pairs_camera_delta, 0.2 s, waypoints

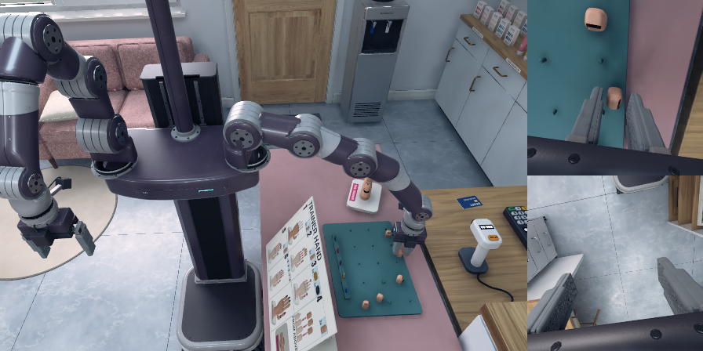R -452 171 833, 3 71 71, 100 -5 1, 94. L 471 255 1237, 2 71 70, 99 9 -11, 30. Base. Camera 1105, -3 -71 -70

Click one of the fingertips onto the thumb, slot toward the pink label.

R: position x=+0 y=+0 z=+0 | L: position x=+0 y=+7 z=+7 rotation rx=+0.0 ry=+0.1 rz=-0.2 | base forward=+0 left=+0 turn_left=+0.0
